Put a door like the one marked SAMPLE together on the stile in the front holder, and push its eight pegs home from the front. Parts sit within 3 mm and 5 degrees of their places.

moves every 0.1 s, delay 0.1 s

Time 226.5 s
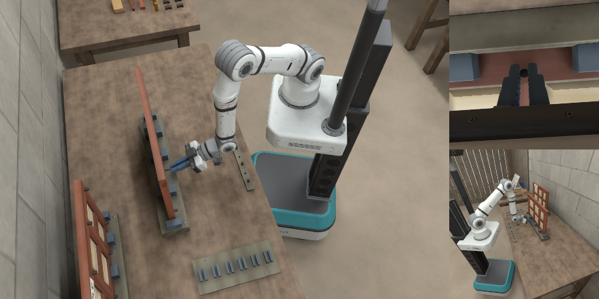C555 R449814444412542476527500404009e508698464

R494500499
R494500499
R494500499
R494500499
R494500499
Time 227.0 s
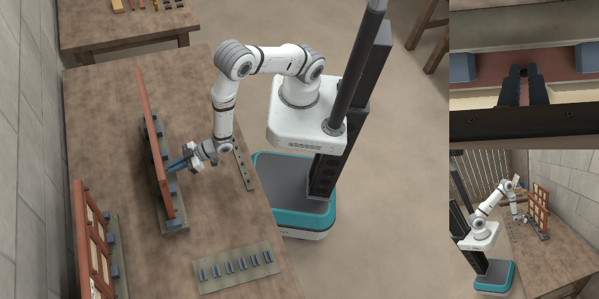C555 R446814443413542475527500404009e507698465

R494500499500501500500
R494500499
R495500499
R500500500
hold
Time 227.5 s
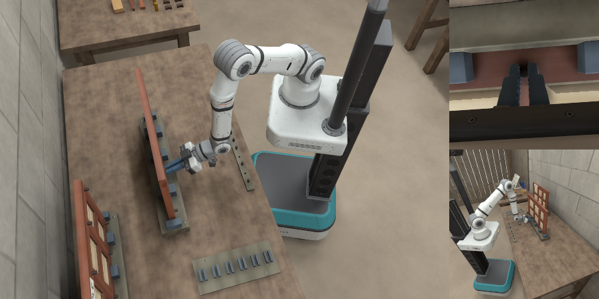C555 R444814442412542476526500404009e507698465

hold
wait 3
R500500500500500500511
hold
hold
hold
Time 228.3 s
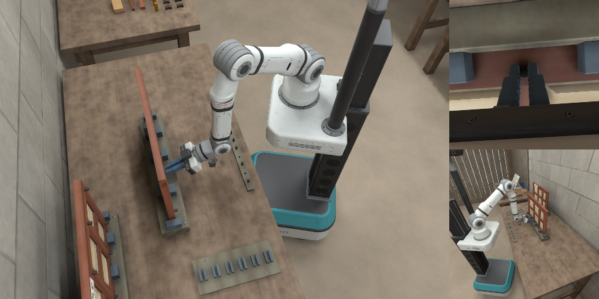C555 R444814442412542476526500403014e507698465

hold
hold
R501499501
R506499502
R512500505500500498500
R522501509501500494500
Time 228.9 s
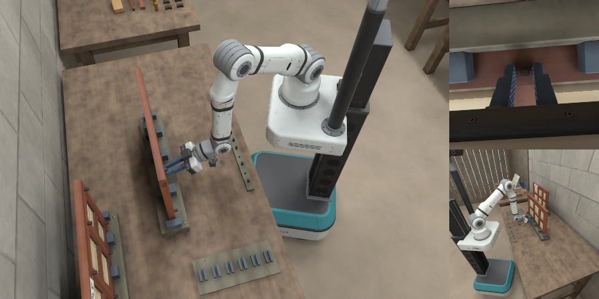C555 R446814443412542476526500404020e508698465

R530501515502499488504
R534502520504499482500
R535502523505499476500
R536503525505500473500
R537502526505500473500
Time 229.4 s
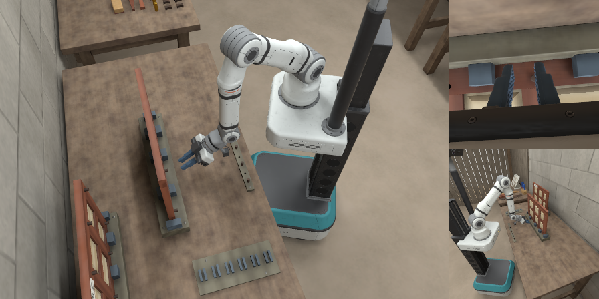C555 R461815452428566478527498404024e515683474

R537502526506500473500
R537501526506499473500
R538500527506499473500
R538499527507500473500
R537499526508500473500
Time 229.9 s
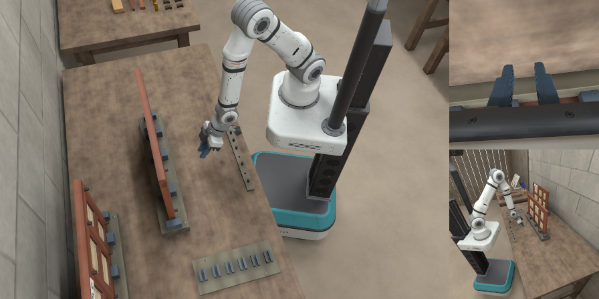C555 R480816465465592485526495404024e522671486

R536499525508499473500
R536499526508499472500
R536498527509499472500
R536497526510499472500
R534497524510498473500
